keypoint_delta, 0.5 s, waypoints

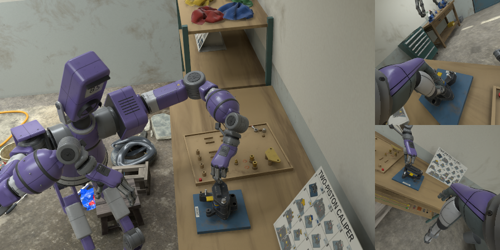R -299 925 1004, 1 100 0, 99 -1 -14, 96, tips 15 -12 123, 21 106 124, 4 106 125, -13 107 122. L 42 1073 1236, -4 100 -6, 55 7 83, 1, tips 21 -39 124, 24 -53 125, 5 -55 125, -10 -43 56. Base. Camera 2014, -4 55 83, 100 7 0

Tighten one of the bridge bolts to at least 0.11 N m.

R501500499499501501499501501 L500495499501501505505501493t500502500i500498500m500498500r500500500 B500500500
